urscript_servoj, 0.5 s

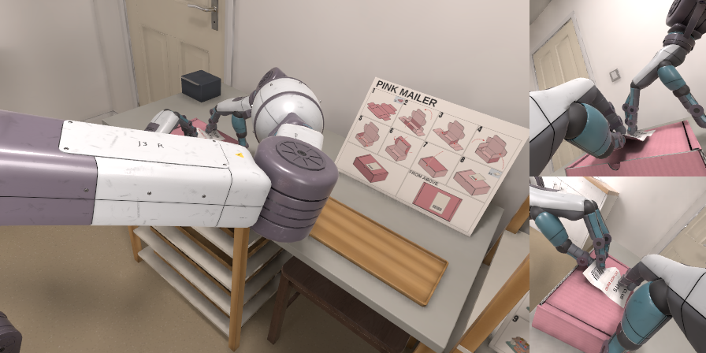R joints 100 36 -82 80 114 -56 -59, 786 -36 85, 0 15 -99, 2 99 15, 119, tips 22 -14 152, 30 129 154, 6 132 154. L joints 48 24 -55 117 -56 -77 85, 703 32 101, 81 7 -58, -54 -30 -79, 0, tips 21 -51 152, 29 -65 154, 6 -61 154. Torso joints 418. Base. Camera 135 -665 641, 64 47 -60, 64 -76 9
servoj([1.7500, 0.6221, -1.4233, 1.3934, 1.9829, -0.9790, -1.0254]) # right
rq_move(0) # right
set_thumb([0.022, -0.014, 0.152]) # right
set_index([0.030, 0.129, 0.154]) # right
set_middle([0.006, 0.132, 0.154]) # right
servoj([0.8353, 0.4166, -0.9638, 2.0417, -0.9808, -1.3378, 1.4878]) # left
rq_move(255) # left
set_thumb([0.021, -0.051, 0.152]) # left
set_index([0.029, -0.065, 0.154]) # left
set_middle([0.006, -0.061, 0.154]) # left
set_torso([0.418])
set_base([0.000, 0.000, 0.0000])

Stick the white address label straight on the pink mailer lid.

servoj([1.7543, 0.6184, -1.4304, 1.3901, 1.9753, -0.9835, -1.0180]) # right
set_middle([0.006, 0.128, 0.155]) # right
servoj([0.8377, 0.4173, -0.9591, 2.0429, -0.9701, -1.3386, 1.4786]) # left
rq_move(254) # left
set_thumb([0.021, -0.050, 0.152]) # left
set_index([0.030, -0.066, 0.154]) # left
set_middle([0.006, -0.062, 0.154]) # left
set_base([0.000, 0.000, -0.0001])
